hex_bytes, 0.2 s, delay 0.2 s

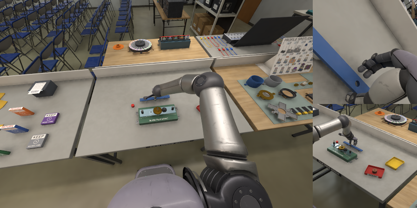R -12 620 495, 0 100 0, -15 0 99, 37, tips 13 15 104, 20 64 106, 5 64 105, -8 34 55. Base. Head -8 55. Camera 1450, 0 82 57, 100 0 0

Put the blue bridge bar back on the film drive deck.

8048048088008008009D27FF8438008017BF8008007CC801800800800800800800800800
